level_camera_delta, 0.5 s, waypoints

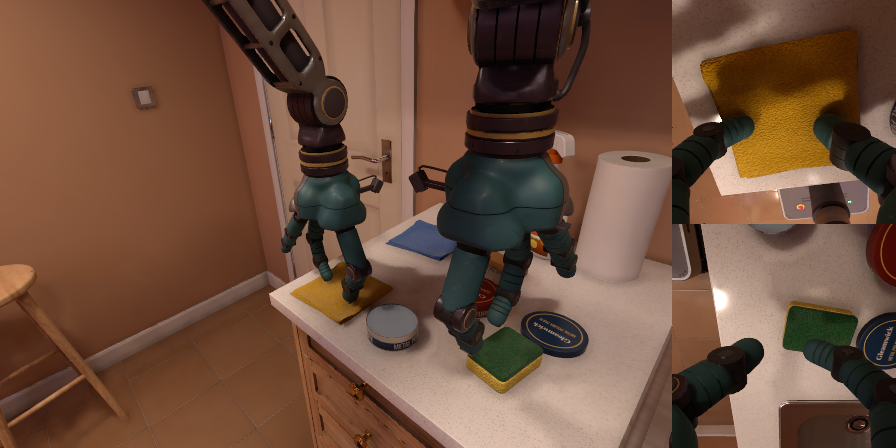R 170 339 373, 0 100 0, 75 0 66, 40, tips 0 -36 232, 37 164 206, 0 32 235, -37 164 206. L -34 420 611, 1 100 1, 53 0 -85, 60, tips 0 45 232, 37 -164 206, 0 -43 235, -37 -165 206. Camera 451, -4 43 90, 100 9 0

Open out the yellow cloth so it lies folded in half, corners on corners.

R500500500500500500501t500500500i500500500m500500500r500499500 L493448453499491501487t500494500i500500500m500508500r500500500
